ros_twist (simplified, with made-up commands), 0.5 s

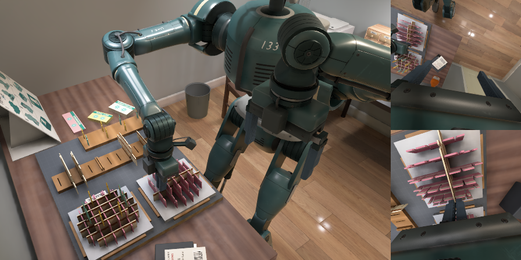R 442 -14 80, 4 -1 -100, 15 99 0, 4. L 395 284 383, 0 0 -100, 0 100 0, 110. Base. Camera 778 477 771, -53 -56 -64, -73 69 0

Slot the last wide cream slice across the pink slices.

right_twist: {linear: {x: 0.002, y: -0.001, z: 0.011}, angular: {x: 0.00, y: 0.00, z: 0.00}}
right_gripper: {position: 0.018}
left_twist: {linear: {x: 0.000, y: 0.000, z: 0.000}, angular: {x: 0.00, y: 0.00, z: 0.00}}
left_gripper: {position: 0.110}
cmd_vel: {linear: {x: 0.000, y: 0.000}, angular: {z: 0.000}}
